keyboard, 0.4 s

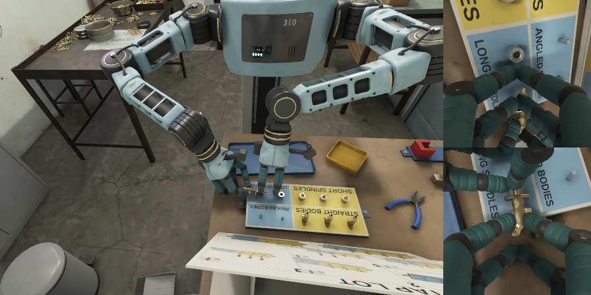R 17 540 346, 51 84 -19, -33 -1 -94, 6, tips 19 -8 130, 19 13 130, -19 6 130, -19 -5 130. L 90 526 335, -10 92 -37, -23 -38 -90, 0, tips 18 7 131, 19 -7 131, -19 -5 130, -19 9 130. Base. Camera 567, -4 74 67, 100 6 0

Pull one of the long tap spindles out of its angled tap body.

R> f1 x6 L> d1 f10
